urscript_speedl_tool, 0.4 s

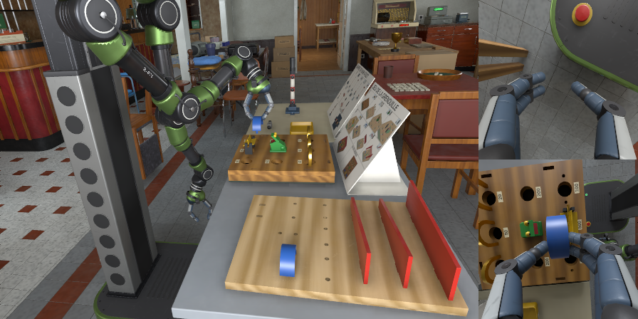R 48 366 1228, -8 94 -34, -98 -2 18, 26, tips 0 -21 144, 12 22 146, -12 22 146. L -241 904 1367, 19 97 -15, -97 17 -18, 40, tips 0 29 146, 12 -28 147, -12 -28 147. Base. Camera 1284, -3 40 91, 100 7 0

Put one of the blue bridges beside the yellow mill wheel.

speedl(in_tool([-0.158, 0.058, -0.003, -0.01, 0.01, -0.03]), a=5) # right
rq_move(232) # right
set_thumb([0.000, -0.001, 0.003]) # right
set_index([0.000, -0.003, -0.003]) # right
set_middle([0.000, 0.000, 0.000]) # right
speedl(in_tool([0.000, 0.000, 0.000, 0.00, 0.00, 0.00]), a=5) # left
rq_move(174) # left
set_thumb([0.000, 0.000, 0.000]) # left
set_index([0.000, 0.000, 0.000]) # left
set_middle([0.000, 0.000, 0.000]) # left
set_base([0.000, 0.000, 0.000])
